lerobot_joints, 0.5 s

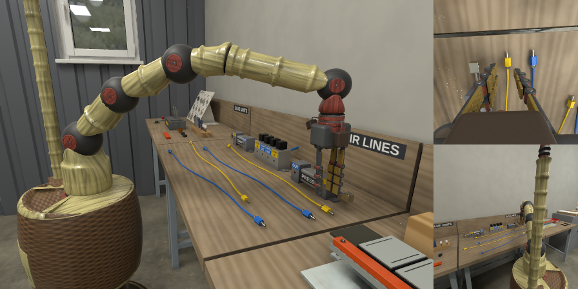R joints 56 47 9 47 0 74 57, 482 -664 74, 3 -3 -100, -92 39 -4, 34. Torso joints 57. Base. Camera -179 -942 365, 64 72 -25, 75 -67 0
{"j1.pos": 55.9, "j2.pos": 47.1, "j3.pos": 8.7, "j4.pos": 47.3, "j5.pos": 0.3, "j6.pos": 74.1, "j7.pos": 57.2, "grip.pos": 26, "t1.pos": 57.2, "forward.pos": 0.0, "left.pos": 0.0, "turn_left.pos": 0.0}

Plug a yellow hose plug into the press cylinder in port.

{"j1.pos": 55.8, "j2.pos": 49.5, "j3.pos": 7.9, "j4.pos": 44.6, "j5.pos": 0.1, "j6.pos": 77.3, "j7.pos": 57.4, "grip.pos": 26, "t1.pos": 56.3, "forward.pos": -0.1, "left.pos": -0.2, "turn_left.pos": 0.0}
